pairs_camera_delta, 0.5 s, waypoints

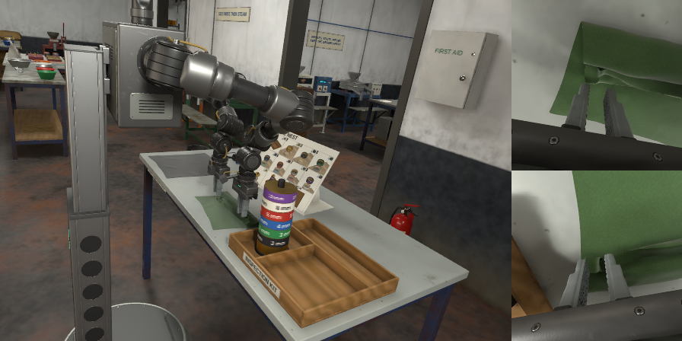R -51 153 1337, -12 93 34, -50 -35 79, 22. L -161 84 1513, -11 93 34, 50 35 -79, 20. Base. Camera 654, 12 -93 -34

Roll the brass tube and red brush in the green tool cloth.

R: position x=-92 y=+6 z=-28 rotation rx=-1.2 ry=+9.3 rz=+3.7 grip=+5 | L: position x=-73 y=-8 z=-4 rotation rx=-0.4 ry=+1.8 rz=+0.7 grip=+8 | base forward=+0 left=+0 turn_left=+0.0
